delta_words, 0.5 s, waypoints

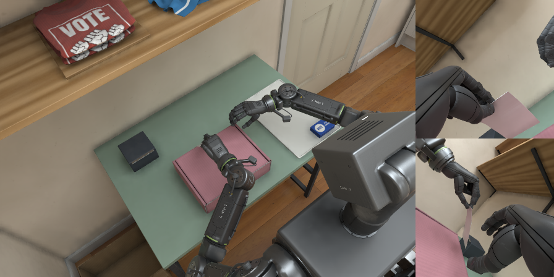R 19 902 670, -67 70 -23, -67 -71 -23, 48, tips 13 9 105, 17 70 105, 4 70 105, -11 70 103, -23 72 92. L -88 868 582, -43 65 63, 37 76 -54, 0, tips 12 -33 103, 19 -41 105, 5 -42 105, -9 -36 47, -18 -35 43. Base. Camera 1875, -9 82 56, 99 11 0

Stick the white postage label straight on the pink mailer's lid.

R left 1 up 1t500501500i500500500m500500500r500500500l500500500 L right 27 away 2 tipaway 0t502489496i499506498m499506497r500500500l500500500 B500500499
